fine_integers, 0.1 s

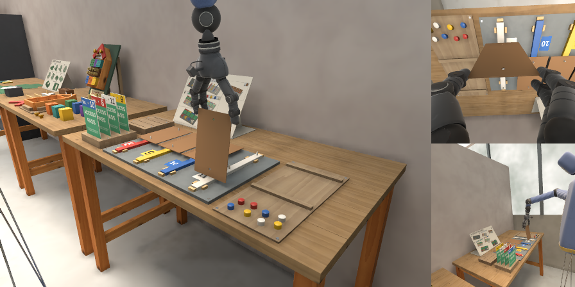R 701 -442 221, 15 2 -99, 2 100 3, 131, tips 0 -79 177, 15 78 178, -15 73 179. Base. Camera 111 -1090 444, 63 70 -35, 74 -67 -1
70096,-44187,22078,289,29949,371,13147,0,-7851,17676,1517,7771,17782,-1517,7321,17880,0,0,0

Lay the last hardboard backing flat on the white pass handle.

74878,-43912,20960,295,30518,244,11670,0,-7518,17742,1517,7317,17876,-1517,7330,17891,-3,-2,-8
